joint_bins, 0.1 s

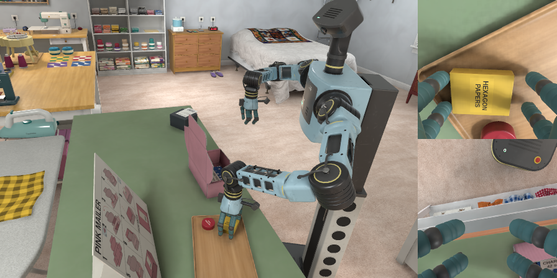R joints 52 64 -59 138 76 -99 -36, 327 -198 1029, 0 0 -100, -26 96 0, 37, tips 18 -27 111, 19 27 111, -19 26 111, -19 -26 111. L joints 32 76 -60 115 66 -71 -64, 367 335 886, 0 0 -100, 23 97 0, 77, tips 19 46 131, 19 -46 131, -19 -48 131, -19 46 131. Torso joints 798. Base. Camera 369 1104 1655, 10 -87 -49, -99 -13 4

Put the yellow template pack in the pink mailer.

128 128 128 128 128 128 128 85 128 128 128 128 128 128 128 128 128 128 128 128 127 127 127 127 127 129 128 177 128 128 128 128 128 128 128 128 128 128 128 128 128 128 128 128
